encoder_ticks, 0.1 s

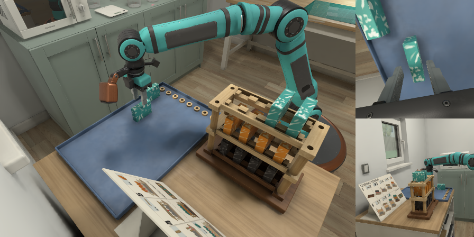R joints 31 27 70 0 83 -34, 795 -449 900, 0 -1 -100, -5 100 -1, 42. Camera 1153 128 1436, -50 -51 -70, -71 71 -1
2405,2351,2849,2045,2987,1659,42

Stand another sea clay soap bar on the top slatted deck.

2405,2354,2877,2045,2957,1660,42
